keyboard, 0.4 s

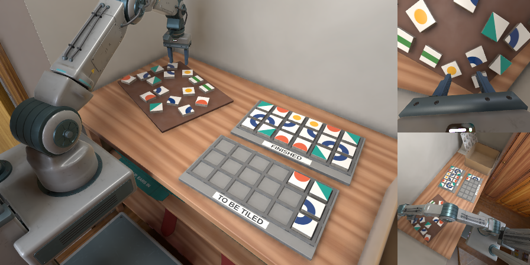R -90 561 1092, 2 100 4, -96 1 27, 60. Base. Camera 1456, 0 67 74, 100 0 0

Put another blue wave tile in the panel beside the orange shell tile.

> a30 f12 w48 q12
